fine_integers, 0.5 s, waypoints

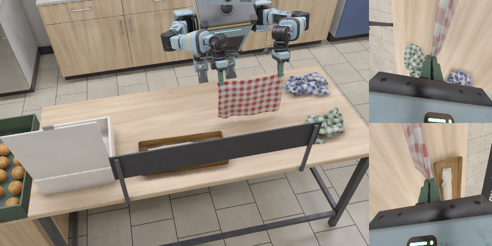R 654 -174 275, 36 1 -93, 93 0 36, 2. L 654 139 273, 35 0 -94, -94 1 -35, 3. Base. Camera 1966 -582 1386, -69 11 -71, 19 98 -3
65441,-17385,27547,20263,20200,3841,244,65364,13948,27328,-20169,20305,-3634,279,0,0,0

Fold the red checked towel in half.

65772,-17417,27969,20148,20060,4140,85,65617,13942,27741,-20056,20167,-3901,527,-1,11,0
